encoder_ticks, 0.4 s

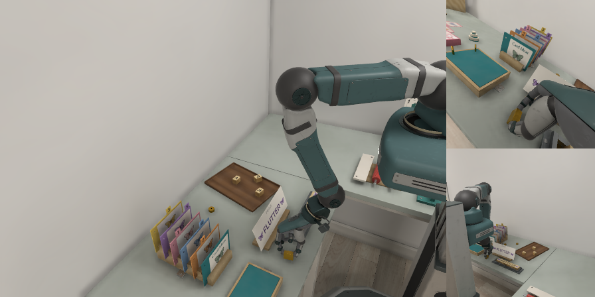R joints -31 81 125 -61 29, 332 200 26, -12 27 -96, 99 15 -8, 14, tips 15 27 124, 16 67 125, 7 45 63. Torso joints 868. Camera 146 840 847, 45 -71 -54, -86 -50 -6
1692,2972,3468,1349,2375,14,15,27,124,16,67,125,7,45,63,868

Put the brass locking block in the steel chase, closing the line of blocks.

1689,2972,3466,1351,2374,0,16,39,121,17,55,122,7,45,63,868
